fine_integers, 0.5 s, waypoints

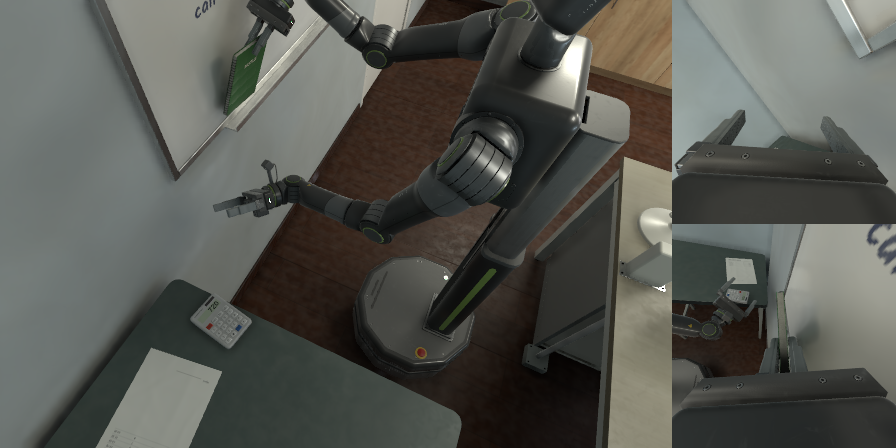R 707 -25 491, 22 75 -62, 96 -5 28, 13. L 618 317 249, 54 82 19, 69 -31 -66, 110. Camera 153 753 1113, 18 -51 -84, -91 -41 6
70667,-2456,49146,-17112,-18577,-10885,1282,61751,31691,24880,-14735,-1865,-11772,11000

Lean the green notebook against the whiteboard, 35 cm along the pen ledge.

70673,-6207,47137,-17414,-19800,-10288,0,61246,35799,21911,-16749,-1745,-11153,11000
